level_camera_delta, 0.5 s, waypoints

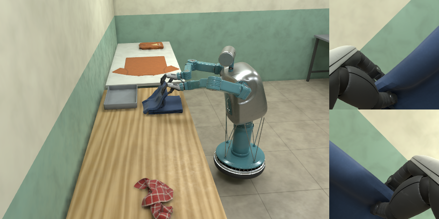R -37 860 2109, -69 72 -4, -72 -69 -4, 3, tips 15 33 125, 21 50 126, 8 51 125. L -26 863 1918, -69 72 -3, 72 69 3, 3, tips 15 -34 124, 21 -52 126, 1 -51 126. Base. Camera 1018, -1 46 89, 100 2 0

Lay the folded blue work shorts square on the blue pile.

R576565506500500508497t504533486i498477488m497489494 L576565505499500508497t504468486i498523489m503511494 B500500500
